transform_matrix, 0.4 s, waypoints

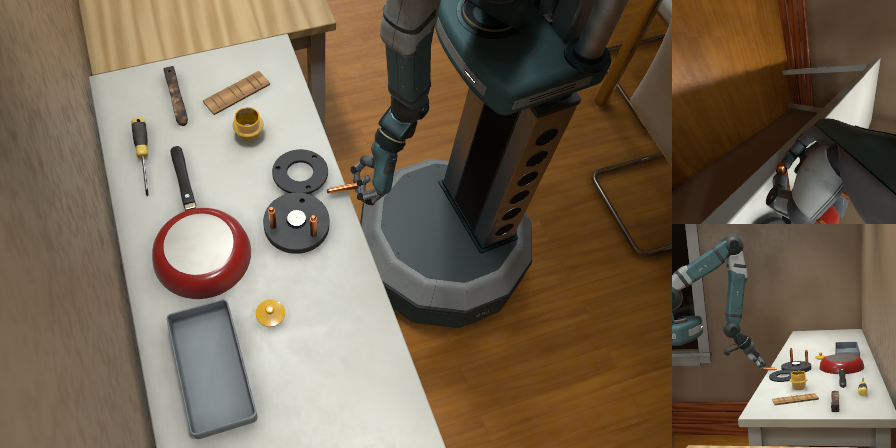R 415 132 14, 60 -37 -71, 13 92 -37, 2, tips 18 33 107, 18 57 108, 7 43 69. Base. Camera 793 875 1293, -21 -46 -87, -92 39 2
matrix: -0.791 0.126 0.599 0.415 -0.135 0.919 -0.371 0.132 -0.597 -0.374 -0.710 0.014; gripper: 0.002; thumb: 0.018 0.033 0.107; index: 0.018 0.057 0.108; middle: 0.007 0.043 0.069
base: 0.000 0.000 0.000

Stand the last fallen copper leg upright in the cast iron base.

matrix: -0.806 0.242 0.540 0.422 0.027 0.926 -0.376 0.135 -0.591 -0.288 -0.753 0.053; gripper: 0.000; thumb: 0.020 0.052 0.095; index: 0.023 0.039 0.096; middle: 0.007 0.044 0.064
